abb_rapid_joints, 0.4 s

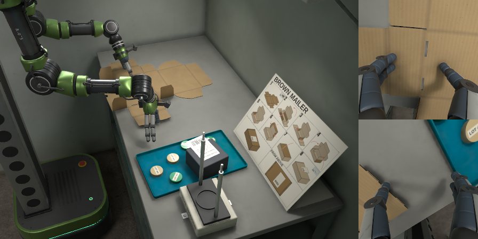R joints 20 -1 89 30 -77 92, 472 -336 838, 4 -20 -98, -49 -86 16, 126, tips 0 -70 148, 12 74 147, -12 75 146. L joints -3 -2 85 40 -71 79, 492 136 820, 24 2 -97, 1 -100 -2, 90, tips 0 53 145, 12 -52 147, -12 -55 145. Torso joints 751. Base. Camera 175 -1364 1814, 28 70 -66, 93 -37 0
T_ROB_R: MoveAbsJ [20.3,-1.2,89.2,30.2,-77.4,92.0], vmax, fine, tool0;
T_ROB_R: g_MoveTo 126.1;
T_ROB_R: Set_thumb [0.0,-69.9,147.7];
T_ROB_R: Set_index [11.5,73.7,146.7];
T_ROB_R: Set_middle [-11.5,74.5,146.4];
T_ROB_L: MoveAbsJ [-2.9,-2.3,85.2,40.4,-71.4,79.0], vmax, fine, tool0;
T_ROB_L: g_MoveTo 89.6;
T_ROB_L: Set_thumb [0.0,53.0,145.0];
T_ROB_L: Set_index [11.5,-52.0,146.9];
T_ROB_L: Set_middle [-11.5,-55.3,145.2];
Set_torso [751.3];
Set_base [0.0,0.0,0.0];

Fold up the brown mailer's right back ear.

T_ROB_R: MoveAbsJ [26.0,-2.1,90.9,45.5,-83.7,84.1], vmax, fine, tool0;
T_ROB_R: Set_thumb [0.0,-80.1,142.6];
T_ROB_R: Set_index [11.5,73.6,146.8];
T_ROB_R: Set_middle [-11.5,74.2,146.6];
T_ROB_L: MoveAbsJ [-2.8,-2.1,83.2,40.7,-70.3,78.0], vmax, fine, tool0;
T_ROB_L: g_MoveTo 88.8;
T_ROB_L: Set_thumb [0.0,53.8,145.4];
T_ROB_L: Set_index [11.5,-51.8,146.8];
T_ROB_L: Set_middle [-11.5,-52.8,146.6];
Set_torso [750.4];
Set_base [0.0,0.2,0.0];
